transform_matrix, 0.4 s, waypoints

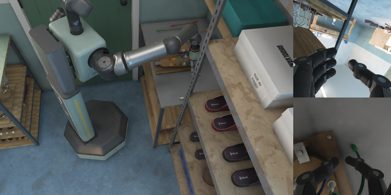R 691 -363 846, 10 -17 -98, -68 -73 6, 11, tips 0 -15 145, 23 102 129, 0 13 147, -23 103 129. L -80 305 564, -99 -9 -6, 11 -95 -30, 22, tips 0 21 145, 23 -19 147, 0 -19 147, -23 -19 147. Base. Camera -306 -934 2089, 38 39 -84, 76 -65 4
right matrix: 0.730 -0.676 0.101 0.691 -0.656 -0.734 -0.174 -0.363 0.192 0.061 -0.980 0.846; gripper: 0.011; thumb: 0.000 -0.015 0.145; index: 0.023 0.102 0.129; middle: 0.000 0.013 0.147; ring: -0.023 0.103 0.129
left matrix: 0.030 0.108 -0.994 -0.080 0.302 -0.949 -0.094 0.305 -0.953 -0.297 -0.061 0.564; gripper: 0.022; thumb: 0.000 0.021 0.145; index: 0.023 -0.019 0.147; middle: 0.000 -0.019 0.147; ring: -0.023 -0.019 0.147
base: 0.000 0.000 0.000

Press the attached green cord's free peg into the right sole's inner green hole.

right matrix: 0.730 -0.676 0.098 0.650 -0.657 -0.734 -0.173 -0.370 0.189 0.061 -0.980 0.842; gripper: 0.012; middle: 0.000 0.014 0.147
left index: 0.023 -0.018 0.147; middle: 0.000 -0.018 0.147; ring: -0.023 -0.018 0.147
